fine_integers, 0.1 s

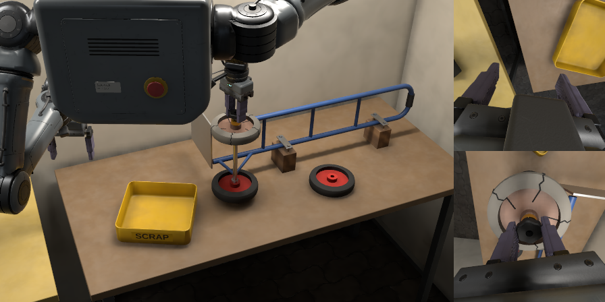R 369 -218 309, 0 0 -100, 75 66 0, 38. L 217 236 270, 0 0 -100, 0 -100 0, 94. Base. Camera -1124 -209 1242, 81 1 -58, 1 -100 0
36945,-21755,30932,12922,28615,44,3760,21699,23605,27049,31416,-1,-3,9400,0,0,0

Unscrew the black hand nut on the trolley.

36944,-21755,30929,12784,28674,25,4760,21705,23605,27061,31416,-6,-4,9400,11,5,3
